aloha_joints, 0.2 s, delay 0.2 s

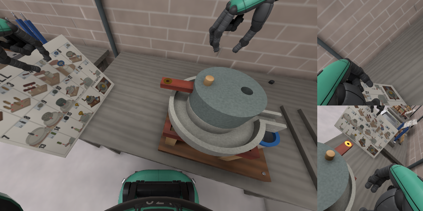R joints 92 57 -48 101 113 -92 -31, 482 -189 317, -1 2 -100, 18 98 2, 37, tips 15 21 124, 23 73 125, 6 73 125, -10 40 66, -22 39 59. L joints 16 58 36 129 83 -86 1, 448 329 292, 24 -11 -97, -88 41 -26, 13, tips 15 -27 124, 15 -68 125, 7 -43 74, -10 -40 66, -22 -39 59. Torso joints 159. Base. Head 0 42. Camera 182 0 467, 56 0 -83, 0 -100 0
[0.282, 1.017, 0.633, 2.256, 1.446, -1.509, 0.018, 0.14, 0.015, -0.027, 0.124, 0.015, -0.068, 0.125, 0.007, -0.043, 0.074, -0.010, -0.040, 0.066, -0.022, -0.039, 0.059, 1.605, 1.002, -0.831, 1.758, 1.970, -1.608, -0.548, 0.39, 0.015, 0.021, 0.124, 0.023, 0.073, 0.125, 0.006, 0.073, 0.125, -0.010, 0.040, 0.066, -0.022, 0.039, 0.059, 0.159, 0.000, 0.000, 0.000, -0.001, 0.734]

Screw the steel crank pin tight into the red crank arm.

[0.283, 1.018, 0.634, 2.256, 1.447, -1.510, 0.018, 0.14, 0.015, -0.027, 0.124, 0.015, -0.067, 0.126, 0.007, -0.043, 0.074, -0.010, -0.040, 0.066, -0.021, -0.039, 0.059, 1.549, 0.978, -0.851, 1.474, 2.010, -1.813, -1.082, 0.38, 0.015, 0.020, 0.124, 0.023, 0.073, 0.125, 0.006, 0.073, 0.125, -0.010, 0.040, 0.066, -0.021, 0.039, 0.059, 0.159, 0.000, 0.000, 0.000, 0.002, 0.734]
